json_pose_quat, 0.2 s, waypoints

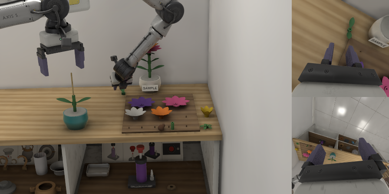R 505 -139 493, 0 0 -100, 0 -100 0, 94. L -176 382 98, -68 18 -71, 26 96 0, 36. Base. Camera 1715 -580 927, -80 46 -39, 52 86 -3
{"right": {"position": [0.505, -0.139, 0.493], "rotation": [0.000, -1.000, 0.000, 0.000], "gripper": 0.094}, "left": {"position": [-0.176, 0.382, 0.098], "rotation": [0.380, -0.123, -0.916, -0.049], "gripper": 0.036}, "base": [0.000, 0.000, 0.000]}

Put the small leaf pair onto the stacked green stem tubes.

{"left": {"position": [-0.218, 0.412, 0.093], "rotation": [0.379, -0.140, -0.913, -0.056]}}
